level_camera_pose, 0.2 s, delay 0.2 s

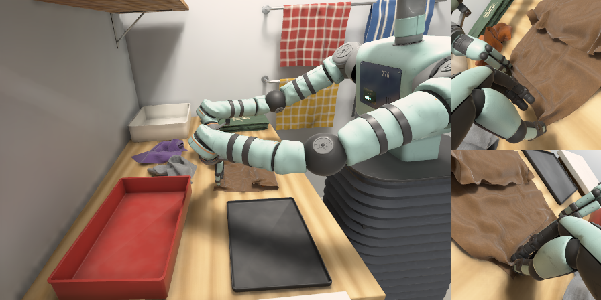R -44 464 874, -1 100 0, 26 0 -97, 0, tips 11 36 104, 19 42 106, 3 36 104. L -41 440 714, 0 100 0, -9 0 -100, 26, tips 13 -20 104, 18 -59 105, 4 -58 105. Base. Camera 1258, -2 43 90, 100 5 0
R489616469499600500526500403000t500500500i500500500m500500500 L490610429500600500491500400026t500500500i500500500m500500500 B500500500

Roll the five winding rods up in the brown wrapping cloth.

Rt504527486i496480489m501494496 L489616428500600500491500400026i500499500
